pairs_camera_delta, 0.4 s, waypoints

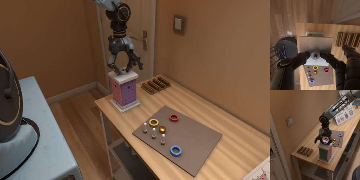R -64 -103 917, 3 81 58, 82 -35 45, 30, tips 0 -27 175, 30 96 176, 0 27 178, -30 95 176. Base. Camera 1474, -3 -82 -57

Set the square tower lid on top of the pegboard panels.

position x=+0 y=+0 z=+0 grip=+15 thumb thumb_x=+0 thumb_y=-9 thumb_z=+1 index index_x=+0 index_y=+27 index_z=-17 middle middle_x=+0 middle_y=+6 middle_z=+0 ring ring_x=+0 ring_y=+27 ring_z=-17
